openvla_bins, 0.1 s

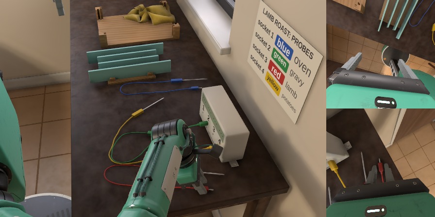R 106 209 836, 43 69 58, -11 68 -73, 23. L -366 -362 1069, 0 73 68, 39 62 -68, 110. Camera 748, 0 -73 -68

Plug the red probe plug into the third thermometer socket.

128 129 129 128 128 128 53 128 128 128 128 128 128 255
